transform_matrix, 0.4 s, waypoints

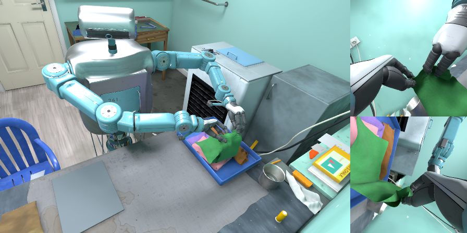R 571 308 198, 76 45 -47, -47 88 9, 1, tips 14 38 126, 21 51 126, 2 56 129. L 578 382 221, 68 -20 -71, -70 13 -71, 0, tips 18 -39 125, 23 -52 126, 3 -44 124. Base. Camera 945 -253 814, -62 46 -64, 53 84 9
right matrix: -0.451 -0.467 0.761 0.571 -0.154 0.880 0.449 0.308 -0.879 0.085 -0.469 0.198; gripper: 0.001; thumb: 0.014 0.038 0.126; index: 0.021 0.051 0.126; middle: 0.002 0.056 0.129
left matrix: -0.229 -0.698 0.679 0.578 -0.972 0.127 -0.197 0.382 0.052 -0.705 -0.707 0.221; gripper: 0.000; thumb: 0.018 -0.039 0.125; index: 0.023 -0.052 0.126; middle: 0.003 -0.044 0.124
base: 0.000 0.000 0.000

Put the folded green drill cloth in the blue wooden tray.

right matrix: -0.455 -0.455 0.766 0.582 -0.145 0.886 0.440 0.306 -0.879 0.089 -0.469 0.185; gripper: 0.000; thumb: 0.018 0.067 0.113; index: 0.020 0.034 0.118; middle: 0.005 0.040 0.121
left matrix: -0.225 -0.698 0.680 0.588 -0.973 0.126 -0.192 0.383 0.049 -0.705 -0.707 0.208; thumb: 0.018 -0.065 0.114; index: 0.019 -0.032 0.116; middle: 0.005 -0.039 0.120
